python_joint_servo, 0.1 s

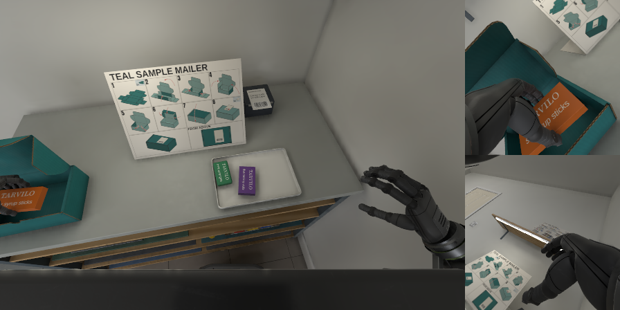R joints -49 13 45 138 137 -62 -80, 264 -252 285, 61 67 -43, 33 28 90, 71, tips 12 -3 104, 18 80 105, 3 81 105, -11 81 102, -23 81 89. L joints -45 46 51 104 77 -56 -25, 315 562 134, 8 -1 -100, -100 -1 -8, 55, tips 13 -1 105, 18 -69 106, 3 -68 105, -11 -67 102, -23 -66 92. Torso joints 850. Base. Head 0 57. Camera 119 1 647, 54 0 -84, 0 -100 0
right.servo_j([-0.848, 0.234, 0.784, 2.402, 2.400, -1.076, -1.404])
right.gripper.move(0.071)
right.move_thumb(0.012, -0.003, 0.104)
right.move_index(0.018, 0.080, 0.105)
right.move_middle(0.003, 0.081, 0.105)
right.move_ring(-0.011, 0.081, 0.102)
right.move_little(-0.023, 0.081, 0.089)
left.servo_j([-0.785, 0.797, 0.894, 1.811, 1.348, -0.975, -0.432])
left.gripper.move(0.055)
left.move_thumb(0.013, -0.001, 0.105)
left.move_index(0.018, -0.069, 0.106)
left.move_middle(0.003, -0.068, 0.105)
left.move_ring(-0.011, -0.067, 0.102)
left.move_little(-0.023, -0.066, 0.092)
torso.move(0.850)
base.move(0.000, 0.000, 0.000)
head.move(-0.001, 1.000)

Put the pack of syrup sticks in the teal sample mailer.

right.move_ring(-0.010, 0.081, 0.102)
left.servo_j([-0.648, 0.949, 0.717, 1.613, 1.209, -0.926, -0.211])
left.gripper.move(0.040)
left.move_thumb(0.013, -0.015, 0.106)
left.move_index(0.018, -0.060, 0.105)
left.move_middle(0.003, -0.066, 0.105)
left.move_ring(-0.011, -0.064, 0.102)
